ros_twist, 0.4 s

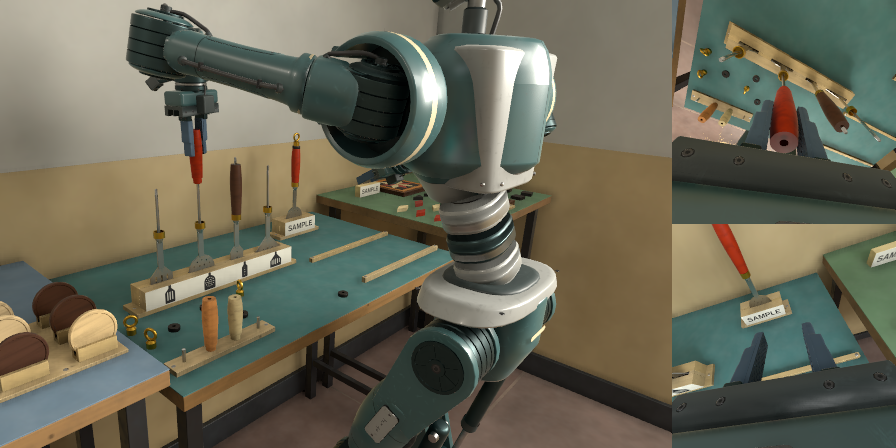R 474 -331 207, 87 -7 -50, -9 -100 0, 42. L 544 181 326, 0 -4 -100, 26 -96 4, 26. Base. Camera -373 782 502, 62 -72 -30, -75 -66 4

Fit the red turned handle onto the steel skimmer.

right_twist: {linear: {x: 0.000, y: 0.000, z: 0.000}, angular: {x: 0.00, y: 0.00, z: 0.00}}
right_gripper: {position: 0.042}
left_twist: {linear: {x: 0.001, y: -0.005, z: -0.140}, angular: {x: 0.07, y: 0.00, z: 0.00}}
left_gripper: {position: 0.000}
cmd_vel: {linear: {x: 0.000, y: 0.000}, angular: {z: 0.000}}
